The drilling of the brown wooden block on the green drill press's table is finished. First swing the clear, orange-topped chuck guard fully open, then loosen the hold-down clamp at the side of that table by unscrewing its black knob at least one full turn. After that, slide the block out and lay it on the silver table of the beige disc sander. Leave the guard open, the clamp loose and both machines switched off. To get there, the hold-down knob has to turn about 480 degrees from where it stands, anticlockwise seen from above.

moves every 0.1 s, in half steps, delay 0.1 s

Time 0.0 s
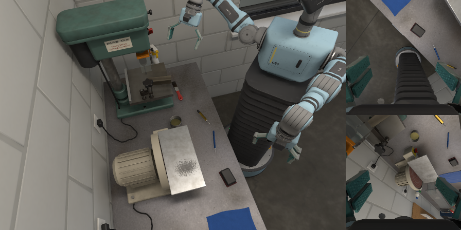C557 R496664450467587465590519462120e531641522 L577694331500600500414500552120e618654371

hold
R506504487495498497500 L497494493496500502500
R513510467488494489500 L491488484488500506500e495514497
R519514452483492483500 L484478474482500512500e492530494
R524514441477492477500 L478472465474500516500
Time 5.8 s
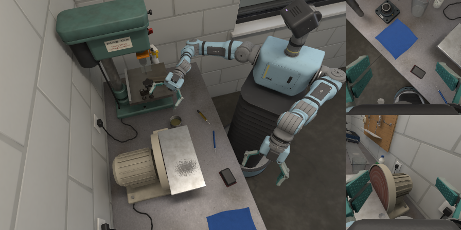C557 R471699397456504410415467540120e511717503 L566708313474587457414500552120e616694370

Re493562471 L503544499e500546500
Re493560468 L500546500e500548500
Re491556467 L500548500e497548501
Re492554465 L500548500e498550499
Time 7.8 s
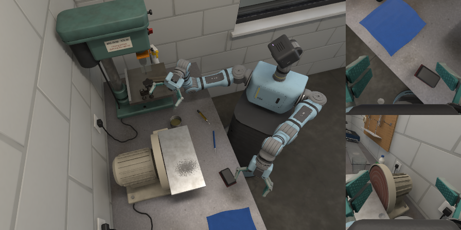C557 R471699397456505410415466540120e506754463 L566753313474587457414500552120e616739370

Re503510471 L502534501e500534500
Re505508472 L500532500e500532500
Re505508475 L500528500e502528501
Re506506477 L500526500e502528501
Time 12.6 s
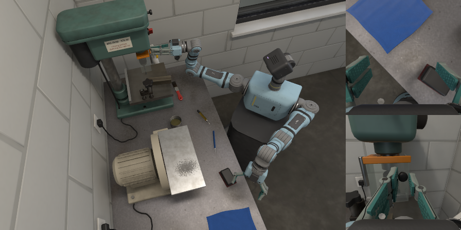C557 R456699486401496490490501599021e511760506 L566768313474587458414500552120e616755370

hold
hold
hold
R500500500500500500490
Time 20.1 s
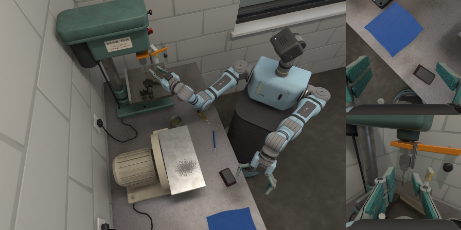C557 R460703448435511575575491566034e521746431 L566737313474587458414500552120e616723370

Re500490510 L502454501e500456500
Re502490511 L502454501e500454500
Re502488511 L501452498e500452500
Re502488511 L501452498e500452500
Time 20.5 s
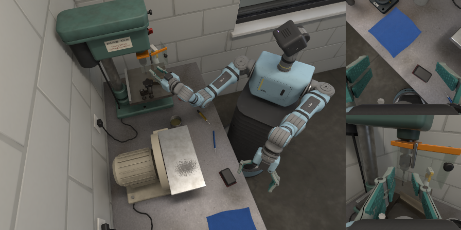C557 R460704448435511575575491566034e521744433 L566727313474587458414500552120e616713370

Re504486512 L500450500e500452500
Re504486512 L500452500e500454500
Re505484513 L500452500e500454500
Re505484513 L500454500e500456500
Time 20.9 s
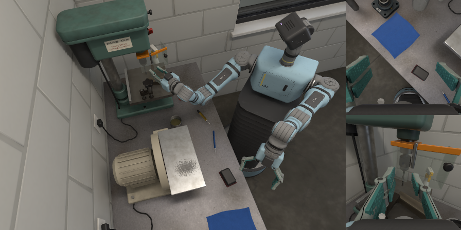C557 R460703448435511575575491566034e522742436 L566717313474587458414500552120e616702370

Re505482513 L500454500e500456500
Re505482513 L500452500e500454500
Re506482512 L502454501e500456500
Re506482512 L502456501e500458500
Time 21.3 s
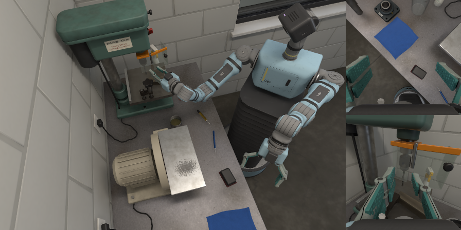C557 R460704448435511575575491566034e524738439 L566707313474587457414500552120e616692370

Re506480512 L500456500e500456500
Re508478513 L500456500e500458500
Re508478513 L500458500e498462499
Re508476513 L500460500e498464499
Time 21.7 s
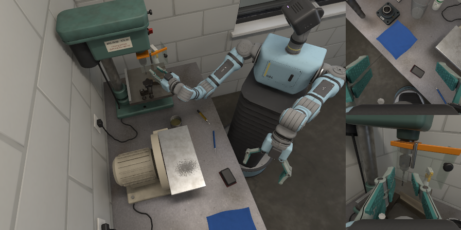C557 R460704448435511575575491566034e525734443 L566698313474587457414500552120e616683370

Re509476511 L500462500e498466499
Re509476511 L500464500e498468499
R501498498e508478510 L500466500e500468500
Re507480507 L502468501e500470500
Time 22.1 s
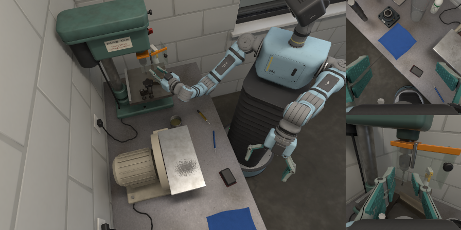C557 R460704448435511575575491566034e527729445 L566690313474587457414500552120e616675370

Re505484506 L502472501e500474500
Re505484506 L501472498e500474500
Re504484505 L500476500e500476500
Re504486505 L500476500e500478500
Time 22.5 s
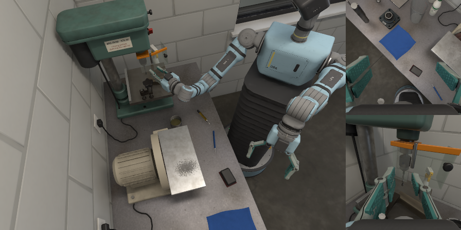C557 R460703448435511575575491566034e529726447 L566684313474587457414500552120e616670370

Re504488505 L500480500e500482500
L500482500
Re501490503 L502484501e500486500
R502498501 L502488501
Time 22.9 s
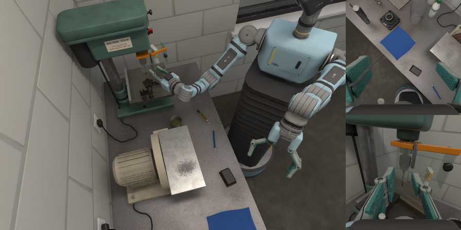C557 R460704448435512575575491566034e530724447 L566680313474587458414500552120e616666370

Re501490503 L501488498e500492500
L500494500
hold
R500500500
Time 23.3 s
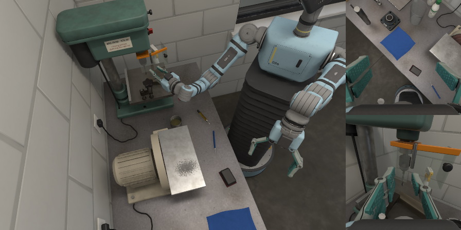C557 R461703448435512575575491566034e530723448 L566678313474587458414500552120e616664370

hold
hold
hold
R497498501497494498497
R493500500495486494500
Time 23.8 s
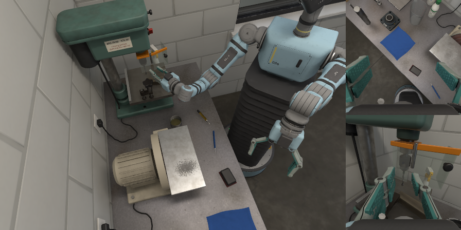C557 R460703448435512575575491566034e530723448 L566678313474587458414500552120e616664370

R487502501492478490497 L502498501
R482504505491472489492
R478504507489468488500
R477504506489468488495
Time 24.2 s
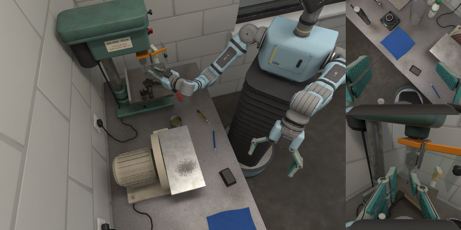C557 R457704448424521562561491579023e527725457 L566678313474587458414500552120e616664370

R473506503487468486500
R476506503487470486494
R480504501487470486500
R488502496487470486497
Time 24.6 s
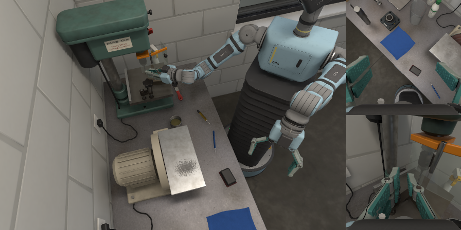C557 R452706449415533540540493591012e520721472 L566678313474587458414500552120e616664370

R499500494487470484500
R511498491488470482493
R522496489489472480500
R531496487489476478500
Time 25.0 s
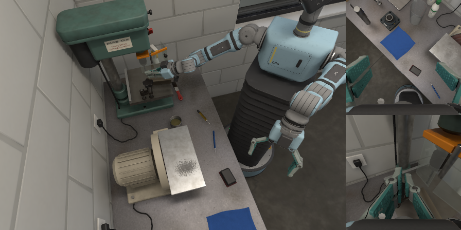C557 R453706447413545518519497598000e515711487 L566678313474587458414500552120e616664370

R531496490492482480500
R526496494495488482500
R512496496
R504498498
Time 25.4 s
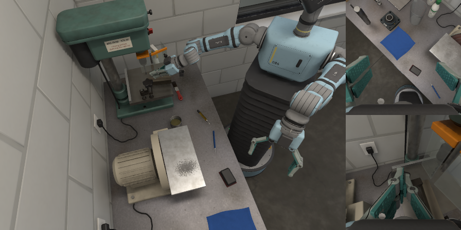C557 R459705445417556505506500600000e512703493 L566678313474587458414500552120e616664370

hold
hold
R477502498499500497500
R452508496499502494500
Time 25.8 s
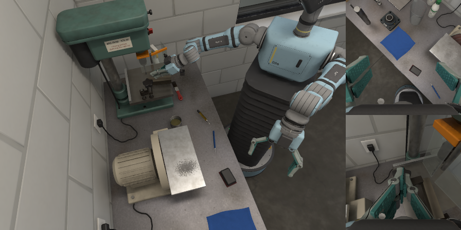C557 R458705445418557505507500600000e512703493 L566678313474587458414500552120e616664370

R427512493499502494500
R416514491499502494500
R425512492499502494500
R447508492499502497500
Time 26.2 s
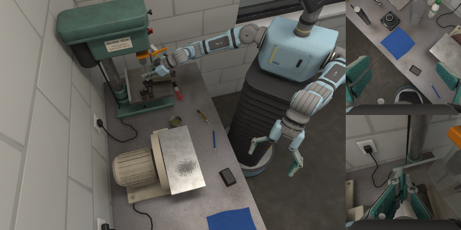C557 R443708444422563507509500600000e511705482 L566678313474587457414500552120e616665370

R473512496
R492518497
R507520497
R516516494
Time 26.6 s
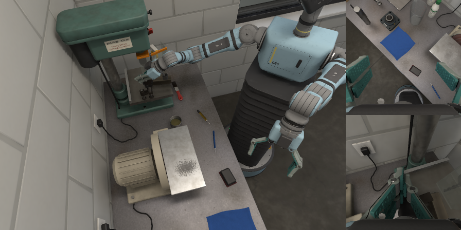C557 R437712442423563507509500600000e512707480 L566678313474587457414500552120e616664370

R522510489
R526504487
R535504485
R540504489
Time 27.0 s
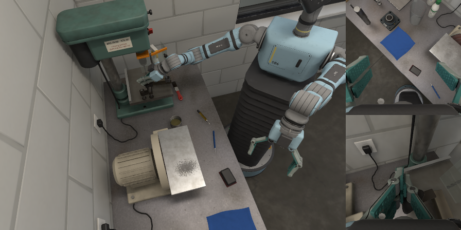C557 R441713440422562507509501600000e513710479 L565678313475587458414500552120e616664370

R543504498 L510496502
R539498507
R532498517
R526500525
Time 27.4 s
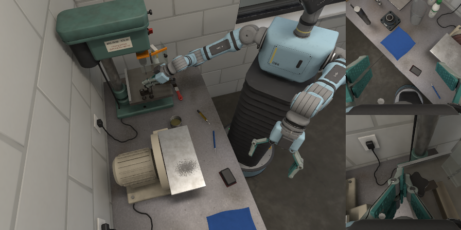C557 R449713438422562507509501600000e514711481 L567678312474587458414500552120e616664370

R520500531
R514500536
R505502542
R496502544
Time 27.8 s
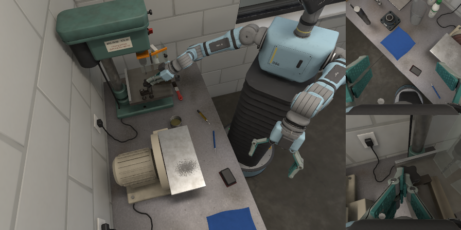C557 R454713443422562506508501600000e513705492 L567678312474587458414500552120e616664370

R487504540
R482504534
R473504528
R467502523
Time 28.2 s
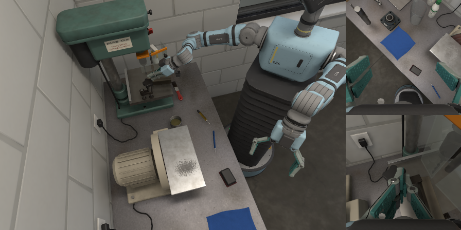C557 R453713450422563507509500600000e512694502 L567678313474587458414500552120e616664370

R461502517 L492500502
R460504509
R458504498
R460504484 L493504495
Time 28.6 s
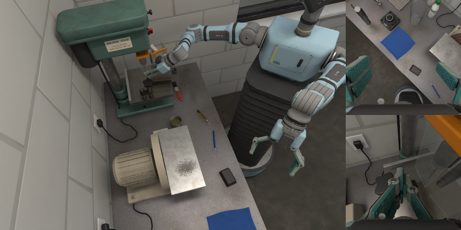C557 R447713454423563507509500600000e512693502 L567677314474587457414500552120e616664370

R468504473
R475504466
R485502458
R493502454
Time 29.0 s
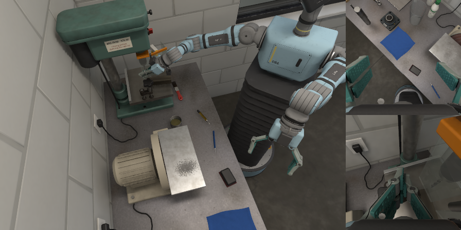C557 R440713451423563508510499600000e512703491 L566677314474587457414500552120e616664370

R504502452
R514504456
R521504466
R531506470 L504500498
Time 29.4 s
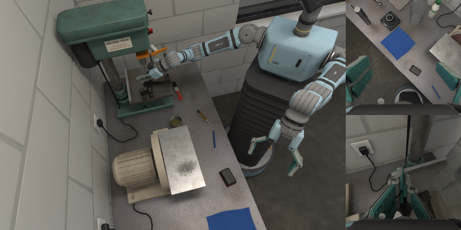C557 R439712443421561508509500600000e512708481 L566678313474587457414500552120e616664370

R536506479
R541506490
R538504505
R531500514 L500496507
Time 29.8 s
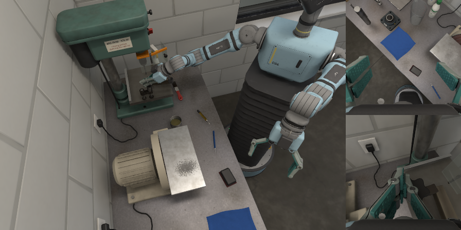C557 R446713438422562507509500600000e514711480 L567678312474587458414500552120e616664370

R526500523
R524500529
R520500538
R512500542
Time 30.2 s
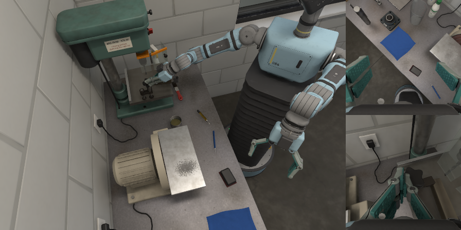C557 R452713440422562506508501600000e513708488 L566678312474587458414500552120e616664370

R501502544
R494502537
R497500525
R505492513
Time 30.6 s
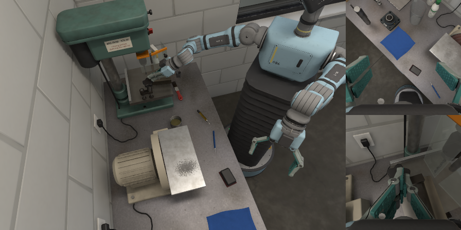C557 R454712448422563506509501600000e512699498 L567677313474587458414500552120e616664370

R515478506
R521466498500500500500
R521466483500498507500
R519476476501496513500
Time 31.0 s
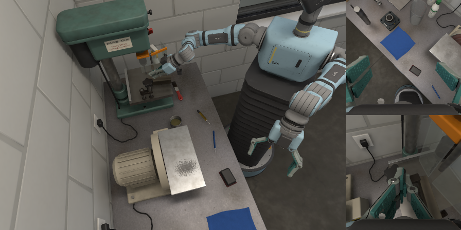C557 R457707448422562506508501600000e511698497 L566678313474587457414500552120e616664370

R510488482502498511500 L500500500
hold
R498500499
R500500500500500500500
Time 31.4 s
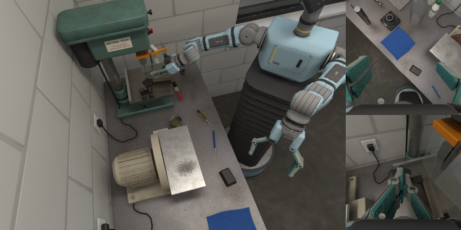C557 R459705445418557506507500600000e512703493 L566678313474587458414500552120e616664370

R502502501499500502510
R513516502500500507507
R525534505501500513513
R538554509500500517500
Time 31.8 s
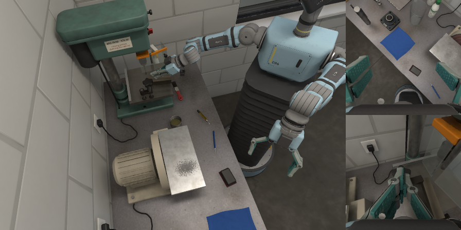C557 R460708445416554506507501600000e514704496 L566678313474587458414500552120e616664370

R547570513500498522523
R553576518498498523500
R557576527498498520523
R560574537499496519500
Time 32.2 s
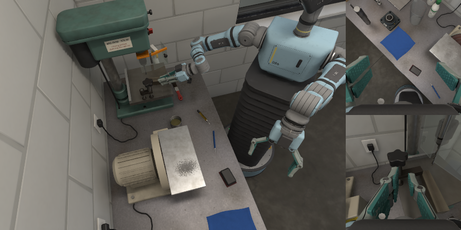C557 R470722448408540504505503600026e525716506 L566678313474587458414500552120e616664370

R559566545499496519514
R557558554499496516500
R554552566500494514518
R537544577503492514500
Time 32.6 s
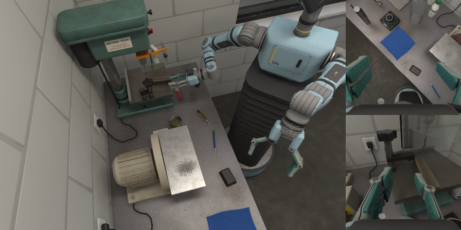C557 R483736459404527499500504600047e542720522 L566678313474587458414500552120e616664370

R515534576505490511512
R492520560507490505500
R478510538506492502500
R479504517
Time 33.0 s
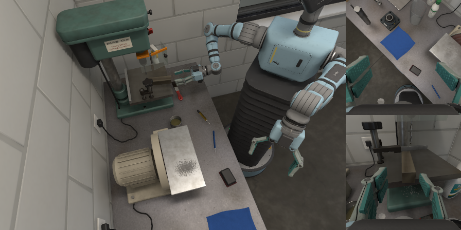C557 R485741473402520491491502600065e535699530 L567677313474587457414500552120e616664370

R489500505503502499500
R497498501501502498500
L504498501
R502498501
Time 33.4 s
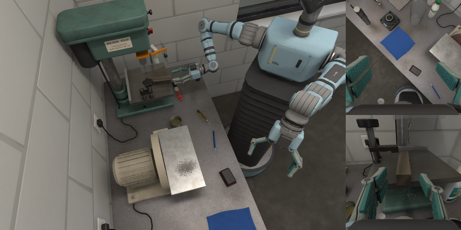C557 R483742474403521490490501600065e531696529 L566678313474587458414500552120e616664370

R497498501
R481504499
R463508497
R455510495
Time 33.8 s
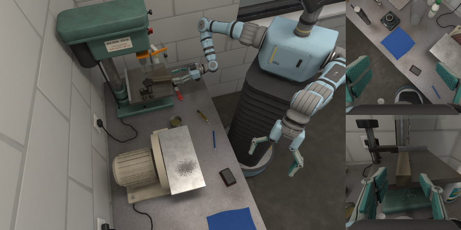C557 R480742474403521491491501600065e529695527 L566678313474587457414500552120e616664370

R453510494
R457508495
R468504497
R484502499
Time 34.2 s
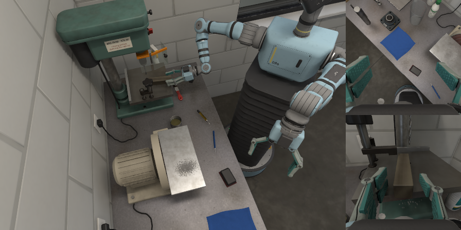C557 R471744473402520491491501600065e525693524 L566678313474587458414500552120e616664370

hold
hold
R503498499500500500460
R500500500500500500460
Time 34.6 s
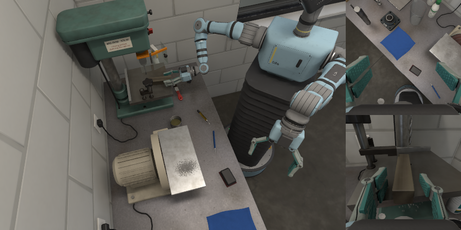C557 R469745473403521491491501600065e525693524 L566678313474587457414500552120e616664370

R500500500500500500460
R500500500500500500460
R502500501500500500465
hold
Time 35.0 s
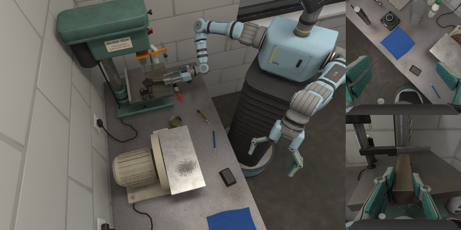C557 R469745473403521491491501600034e525693524 L566678313474587457414500552120e616664370

hold
hold
R523498502
R544496499500498500500
R555490480500492500500
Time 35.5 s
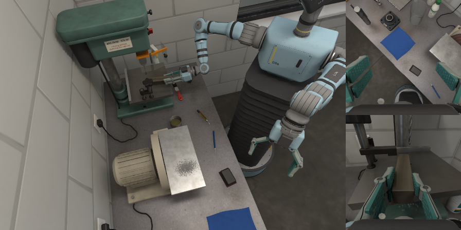C557 R473744473403521491491501600034e527695526 L566678313474587458414500552120e616664370

R554482457502484501500
R549480429501476503500
R542480408499468502500
R534484395499464502500
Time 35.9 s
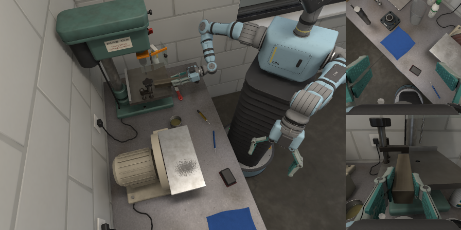C557 R483741463404521480479500598034e537706529 L566678313474587457414500552120e616664370

R528488390499462502500
R522492391497462501500
R520494390498462499500
R518494390500464500500
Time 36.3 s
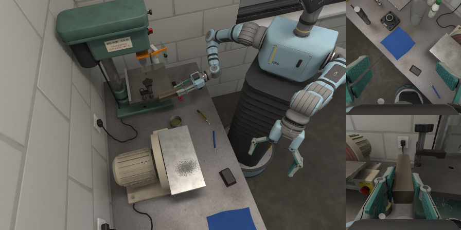C557 R489739440412520457456500590034e545721523 L566678313474587457414500552120e616664370

R516494392500466500500
R514494388500468500500
R513494390500468500500
R512494391499470502500
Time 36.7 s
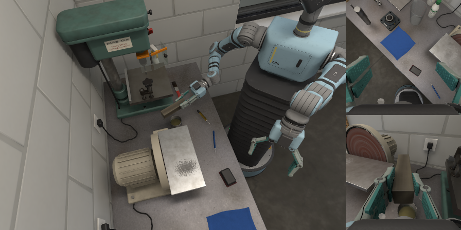C557 R491739417423520439438499578034e550735507 L566678313474587457414500552120e616664370

R514494393499470502500
R514494393499472502500
R512496394499472502500
R512502394500474500500
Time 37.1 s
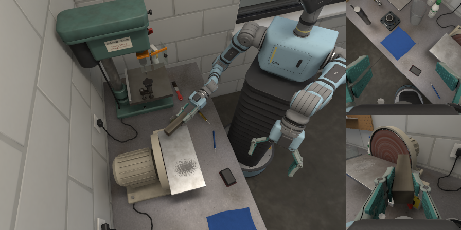C557 R494739394435519426424498565034e554743487 L566678313474587457414500552120e616664370

R512506394500474500500
R511514396501474498500
R510522405499476497500
R507524427499480494500
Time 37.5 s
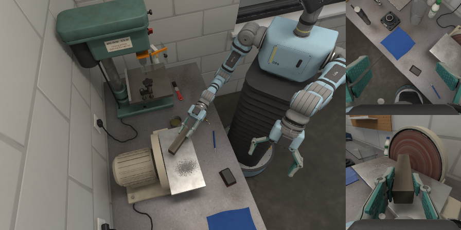C557 R496741371449519416414498551034e554744468 L566678313474587457414500552120e616664370

R504520452501486496500
R500510478
R501500496
hold
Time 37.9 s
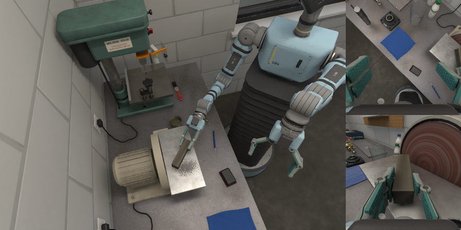C557 R496745362456521412410500544034e553743463 L566678313474587457414500552120e616664370

hold
R500500500
R500504500
R500508500
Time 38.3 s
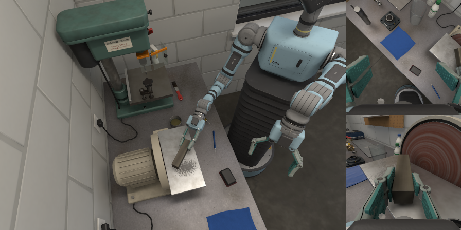C557 R496745362457521412410500544034e553743463 L566678313474587457414500552120e616664370

R500512500
R502512501
R502510501
R502510501
